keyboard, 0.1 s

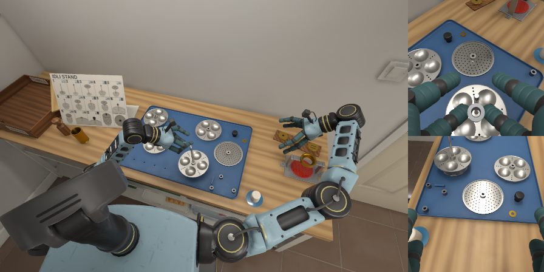R 296 637 469, -74 65 17, 23 0 97, 112, tips 19 -66 131, 19 66 131, -19 66 131, -19 -66 131. L -98 650 461, 71 66 26, 34 0 -94, 30, tips 19 23 131, 19 -23 131, -19 -13 130, -19 14 130. Base. Camera 892, -3 80 60, 100 4 0

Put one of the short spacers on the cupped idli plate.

L> d3 w1
